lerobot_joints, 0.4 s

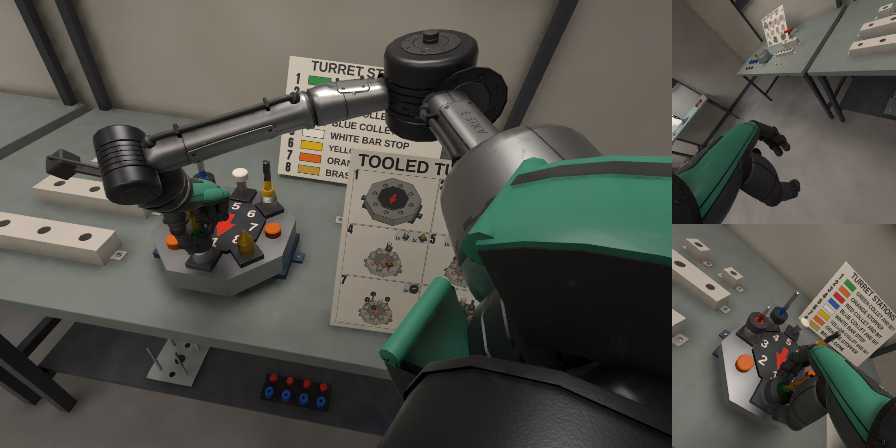R joints 105 50 -109 111 60 -95 121, 497 -249 123, -1 2 -100, 50 -87 -2, 34, tips 14 20 124, 24 69 126, 6 69 125, -10 42 56, -22 42 51. L joints 91 92 -65 114 83 -75 23, 455 406 292, -1 1 -100, -100 -1 1, 43, tips 15 -17 125, 24 -76 125, 6 -76 125, -10 -41 66, -22 -39 59. Torso joints 271. Base. Head -51 38. Camera 96 -68 512, 43 -61 -66, -78 -63 7
{"right_j1.pos": 104.5, "right_j2.pos": 50.3, "right_j3.pos": -108.9, "right_j4.pos": 110.7, "right_j5.pos": 60.0, "right_j6.pos": -95.3, "right_j7.pos": 121.5, "right_grip.pos": 36, "right_thumb_x.pos": 14.0, "right_thumb_y.pos": 19.7, "right_thumb_z.pos": 124.1, "right_index_x.pos": 24.1, "right_index_y.pos": 68.9, "right_index_z.pos": 125.6, "right_middle_x.pos": 6.3, "right_middle_y.pos": 69.1, "right_middle_z.pos": 125.3, "right_ring_x.pos": -10.0, "right_ring_y.pos": 42.1, "right_ring_z.pos": 56.1, "right_little_x.pos": -21.9, "right_little_y.pos": 41.9, "right_little_z.pos": 51.2, "left_j1.pos": 90.7, "left_j2.pos": 91.9, "left_j3.pos": -65.2, "left_j4.pos": 113.9, "left_j5.pos": 83.5, "left_j6.pos": -74.9, "left_j7.pos": 23.3, "left_grip.pos": 45, "left_thumb_x.pos": 15.3, "left_thumb_y.pos": -17.4, "left_thumb_z.pos": 124.5, "left_index_x.pos": 23.7, "left_index_y.pos": -75.8, "left_index_z.pos": 125.4, "left_middle_x.pos": 6.4, "left_middle_y.pos": -75.7, "left_middle_z.pos": 125.4, "left_ring_x.pos": -10.1, "left_ring_y.pos": -40.6, "left_ring_z.pos": 66.3, "left_little_x.pos": -21.5, "left_little_y.pos": -38.5, "left_little_z.pos": 59.5, "t1.pos": 270.7, "forward.pos": 0.0, "left.pos": 0.0, "turn_left.pos": 0.0, "pan.pos": -51.2, "tilt.pos": 38.1}

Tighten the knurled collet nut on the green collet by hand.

{"right_j1.pos": 106.1, "right_j2.pos": 35.7, "right_j3.pos": -112.7, "right_j4.pos": 88.9, "right_j5.pos": 85.7, "right_j6.pos": -107.7, "right_j7.pos": 156.9, "right_grip.pos": 20, "right_thumb_x.pos": 18.7, "right_thumb_y.pos": 38.7, "right_thumb_z.pos": 120.1, "right_index_x.pos": 22.7, "right_index_y.pos": 60.7, "right_index_z.pos": 123.7, "right_middle_x.pos": 6.3, "right_middle_y.pos": 60.9, "right_middle_z.pos": 122.6, "right_ring_x.pos": -10.5, "right_ring_y.pos": 41.5, "right_ring_z.pos": 56.8, "right_little_x.pos": -21.2, "right_little_y.pos": 41.1, "right_little_z.pos": 51.8, "left_j1.pos": 90.7, "left_j2.pos": 91.9, "left_j3.pos": -65.2, "left_j4.pos": 113.8, "left_j5.pos": 83.6, "left_j6.pos": -74.8, "left_j7.pos": 23.3, "left_grip.pos": 45, "left_thumb_x.pos": 15.3, "left_thumb_y.pos": -17.4, "left_thumb_z.pos": 124.5, "left_index_x.pos": 23.7, "left_index_y.pos": -75.8, "left_index_z.pos": 125.4, "left_middle_x.pos": 6.3, "left_middle_y.pos": -76.1, "left_middle_z.pos": 125.2, "left_ring_x.pos": -10.2, "left_ring_y.pos": -40.7, "left_ring_z.pos": 66.1, "left_little_x.pos": -21.0, "left_little_y.pos": -38.6, "left_little_z.pos": 59.2, "t1.pos": 270.7, "forward.pos": 0.0, "left.pos": 0.0, "turn_left.pos": 0.0, "pan.pos": -51.2, "tilt.pos": 38.1}
